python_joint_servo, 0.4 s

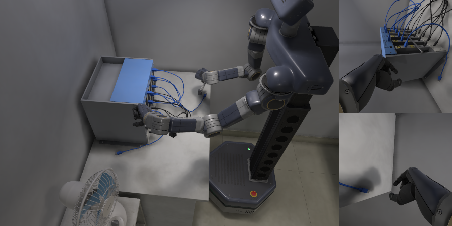R joints -77 -9 45 108 -46 -111 42, 323 -260 114, -33 -49 -81, 81 -59 2, 13, tips 15 27 124, 15 66 125, 6 43 74, -10 40 66, -21 39 60. L joints 6 49 24 76 38 -98 -117, 639 243 308, 72 -4 -69, 1 100 -5, 9, tips 15 -30 124, 15 -64 125, 7 -43 74, -10 -40 66, -22 -39 59. Torso joints 631. Base. Camera 391 948 1234, 8 -63 -77, -99 -11 -2
right.servo_j([-1.345, -0.159, 0.779, 1.891, -0.801, -1.937, 0.740])
right.gripper.move(0.013)
right.move_thumb(0.015, 0.027, 0.124)
right.move_index(0.015, 0.066, 0.125)
right.move_middle(0.006, 0.043, 0.074)
right.move_ring(-0.010, 0.040, 0.066)
right.move_little(-0.021, 0.039, 0.060)
left.servo_j([0.106, 0.854, 0.414, 1.319, 0.663, -1.719, -2.046])
left.gripper.move(0.009)
left.move_thumb(0.015, -0.030, 0.124)
left.move_index(0.015, -0.064, 0.125)
left.move_middle(0.007, -0.043, 0.074)
left.move_ring(-0.010, -0.040, 0.066)
left.move_little(-0.022, -0.039, 0.059)
torso.move(0.631)
base.move(0.000, 0.000, 0.000)

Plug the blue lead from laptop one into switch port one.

right.servo_j([-1.372, -0.184, 0.720, 1.824, -0.797, -1.918, 0.788])
right.gripper.move(0.007)
right.move_thumb(0.015, 0.033, 0.123)
right.move_index(0.016, 0.061, 0.124)
right.move_middle(0.006, 0.044, 0.074)
right.move_ring(-0.010, 0.040, 0.065)
right.move_little(-0.021, 0.039, 0.059)
left.move_thumb(0.016, -0.030, 0.124)
left.move_middle(0.007, -0.044, 0.074)
left.move_little(-0.021, -0.039, 0.059)
